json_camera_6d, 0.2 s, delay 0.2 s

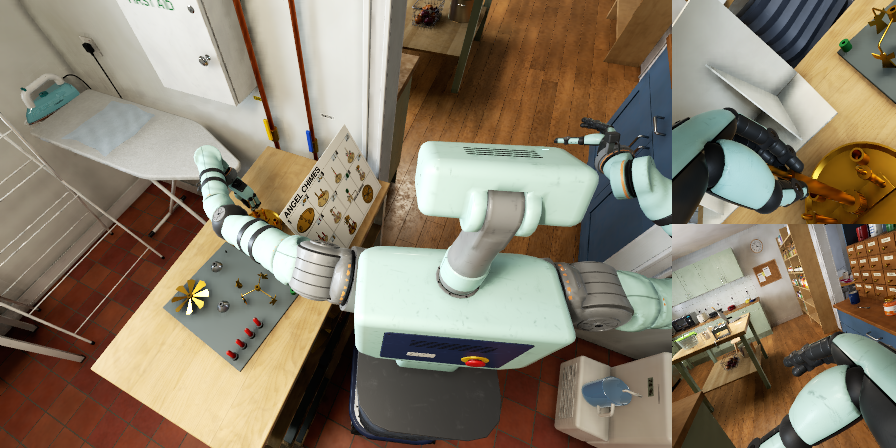R 569 -223 787, -49 -42 76, 82 -52 24, 81, tips 13 -10 103, 18 89 104, 3 90 105. L -286 -59 1105, 8 54 84, -92 -30 27, 5, tips 12 -30 105, 20 -47 105, 5 -47 105. Base. Camera 1871, -6 -55 -83
{"right": {"position": [0.569, -0.223, 0.787], "rotation": [-0.291, -0.743, -0.603, 0.821, -0.518, 0.242], "gripper": 0.081, "thumb": [0.013, -0.010, 0.103], "index": [0.018, 0.089, 0.104], "middle": [0.003, 0.090, 0.105]}, "left": {"position": [-0.286, -0.059, 1.105], "rotation": [-0.395, 0.791, -0.468, -0.916, -0.296, 0.271], "gripper": 0.005, "thumb": [0.012, -0.030, 0.105], "index": [0.020, -0.047, 0.105], "middle": [0.005, -0.047, 0.105]}, "base": [0.000, 0.000, 0.000]}

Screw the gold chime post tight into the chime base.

{"right": {"position": [0.569, -0.222, 0.787], "rotation": [-0.291, -0.742, -0.604, 0.820, -0.518, 0.242], "gripper": 0.081, "thumb": [0.013, -0.010, 0.103], "index": [0.018, 0.089, 0.104], "middle": [0.003, 0.090, 0.105]}, "left": {"position": [-0.287, -0.059, 1.105], "rotation": [-0.680, 0.636, -0.365, -0.731, -0.545, 0.410], "gripper": 0.000, "thumb": [0.013, -0.040, 0.102], "index": [0.020, -0.045, 0.105], "middle": [0.005, -0.044, 0.103]}, "base": [0.000, 0.000, 0.000]}
